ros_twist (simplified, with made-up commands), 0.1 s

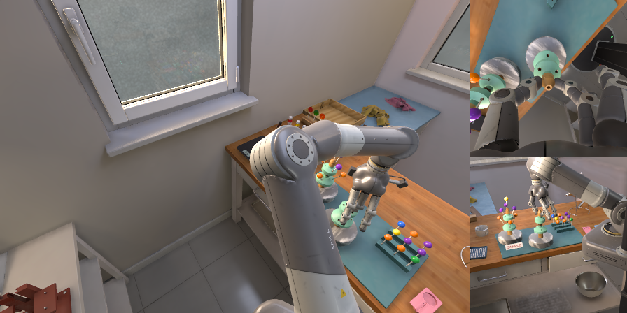R 578 -44 221, -5 0 -100, -100 -1 5, 17, tips 0 -22 175, 30 96 176, 0 18 177, -30 95 176. Base. Camera 16 189 871, 66 28 -70, 39 -92 0

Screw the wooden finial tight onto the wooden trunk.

twist: {linear: {x: 0.000, y: 0.000, z: 0.000}, angular: {x: 0.00, y: 0.00, z: 0.00}}
gripper: {position: 0.004}
thumb: {thumb_x: 0.000, thumb_y: -0.115, thumb_z: 0.045}
index: {index_x: 0.000, index_y: 0.000, index_z: 0.000}
middle: {middle_x: 0.000, middle_y: 0.166, middle_z: 0.080}
ring: {ring_x: 0.000, ring_y: 0.000, ring_z: 0.000}
cmd_vel: {linear: {x: 0.000, y: 0.000}, angular: {z: 0.00}}
